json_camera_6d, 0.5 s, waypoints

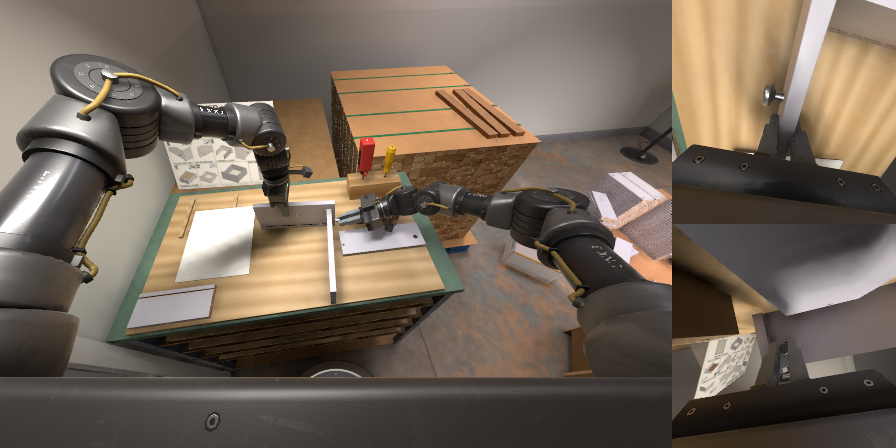R 21 -13 724, -92 27 27, 5 79 -61, 12. L -161 -45 716, 0 62 79, 6 79 -62, 16. Base. Head 0 52. Camera 1514, 0 -61 -79
{"right": {"position": [0.021, -0.013, 0.724], "rotation": [0.381, 0.552, 0.742, 0.052, 0.788, -0.614], "gripper": 0.012}, "left": {"position": [-0.161, -0.045, 0.716], "rotation": [0.998, -0.047, 0.034, 0.058, 0.786, -0.615], "gripper": 0.016}, "base": [0.000, 0.000, 0.000], "head": [0.000, 0.909]}

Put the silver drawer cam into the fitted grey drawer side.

{"right": {"position": [0.016, -0.011, 0.723], "rotation": [0.381, 0.554, 0.740, 0.051, 0.787, -0.615], "gripper": 0.000}, "left": {"position": [-0.161, -0.045, 0.716], "rotation": [0.998, -0.046, 0.033, 0.056, 0.786, -0.616], "gripper": 0.000}, "base": [0.000, 0.000, 0.000], "head": [0.000, 0.909]}
